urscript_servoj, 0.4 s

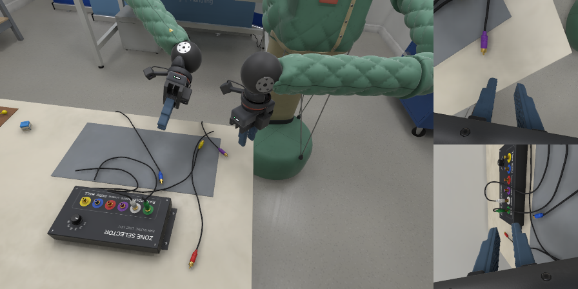R joints 79 97 -97 129 7 -49 -17, 649 -614 127, 88 -28 -39, -45 -17 -88, 18. L joints 82 -9 -88 79 -99 92 -55, 652 -387 72, -1 1 -100, -60 80 1, 26. Torso joints 581. Camera 1092 -519 556, -65 7 -75, 5 100 5
servoj([1.3774, 1.6973, -1.6944, 2.2581, 0.1165, -0.8520, -0.2986]) # right
rq_move(213) # right
servoj([1.4314, -0.1647, -1.5330, 1.3796, -1.7197, 1.6024, -0.9554]) # left
rq_move(196) # left
set_torso([0.581])

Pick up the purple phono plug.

servoj([1.3793, 1.7207, -1.7923, 2.1966, -0.4825, -0.8536, -0.1467]) # right
servoj([1.4250, -0.2605, -1.5478, 1.2394, -1.7308, 1.5734, -0.9908]) # left
set_torso([0.580])
